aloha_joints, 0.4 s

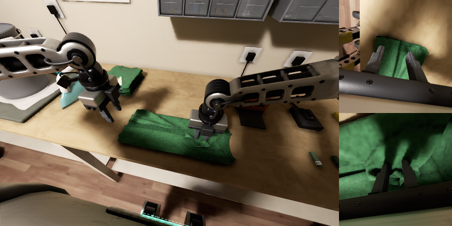R joints 99 22 -116 110 -90 66 87, 367 -54 24, 0 0 -100, -1 -100 0, 26. L joints 98 70 -97 127 -88 88 -33, 344 265 111, 1 -1 -100, 100 0 1, 45. Torso joints 438. Base. Head 12 49. Camera 116 16 428, 64 14 -76, 21 -98 0
[1.704, 1.230, -1.689, 2.223, -1.532, 1.539, -0.584, 0.41, 1.729, 0.382, -2.017, 1.925, -1.562, 1.158, 1.516, 0.24, 0.438, 0.000, 0.000, 0.000, 0.209, 0.856]

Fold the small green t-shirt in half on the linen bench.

[1.704, 1.231, -1.689, 2.223, -1.532, 1.539, -0.584, 0.41, 1.740, 0.380, -2.026, 1.999, -1.586, 1.151, 1.593, 0.24, 0.438, 0.000, 0.000, 0.000, 0.209, 0.857]
